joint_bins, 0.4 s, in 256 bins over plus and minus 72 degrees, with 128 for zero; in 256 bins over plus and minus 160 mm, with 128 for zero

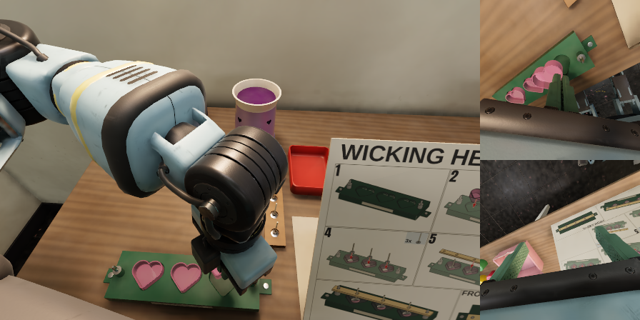R joints 56 119 5 123 130 -100 31, 301 -407 310, 0 0 -100, 0 100 0, 110. L joints 127 24 -94 131 -82 88 68, 317 73 81, -8 7 -99, -61 -79 -1, 1. Torso joints 343. Base. Head 16 48. Camera 211 21 451, 64 18 -74, 27 -96 0

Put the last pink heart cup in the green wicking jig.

128 128 128 128 128 128 128 255 124 124 124 129 122 125 138 0 128 128 128 128 128 128
